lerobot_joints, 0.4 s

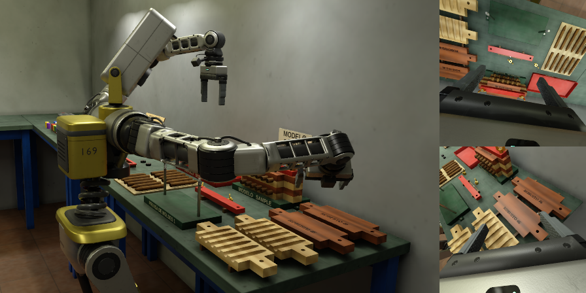R joints 78 85 -72 71 -45 79 -74, 457 -471 1071, 42 65 -64, 84 -54 0, 110. L joints 139 11 -107 74 138 -99 59, 403 25 1256, 0 0 -100, 0 100 0, 110. Torso joints 431. Base. Camera -403 -1316 1400, 52 83 -19, 85 -53 3
{"right_j1.pos": 77.8, "right_j2.pos": 84.6, "right_j3.pos": -72.4, "right_j4.pos": 70.8, "right_j5.pos": -44.7, "right_j6.pos": 78.9, "right_j7.pos": -74.0, "right_grip.pos": 100, "left_j1.pos": 139.2, "left_j2.pos": 11.2, "left_j3.pos": -106.9, "left_j4.pos": 74.0, "left_j5.pos": 137.5, "left_j6.pos": -99.0, "left_j7.pos": 59.4, "left_grip.pos": 100, "t1.pos": 431.3, "forward.pos": 0.0, "left.pos": 0.0, "turn_left.pos": 0.0}

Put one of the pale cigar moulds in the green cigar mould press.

{"right_j1.pos": 87.5, "right_j2.pos": 81.9, "right_j3.pos": -80.5, "right_j4.pos": 65.8, "right_j5.pos": -56.5, "right_j6.pos": 94.6, "right_j7.pos": -90.7, "right_grip.pos": 100, "left_j1.pos": 139.0, "left_j2.pos": 11.3, "left_j3.pos": -106.7, "left_j4.pos": 74.4, "left_j5.pos": 137.3, "left_j6.pos": -98.8, "left_j7.pos": 59.6, "left_grip.pos": 100, "t1.pos": 433.4, "forward.pos": -0.3, "left.pos": 0.0, "turn_left.pos": 0.0}
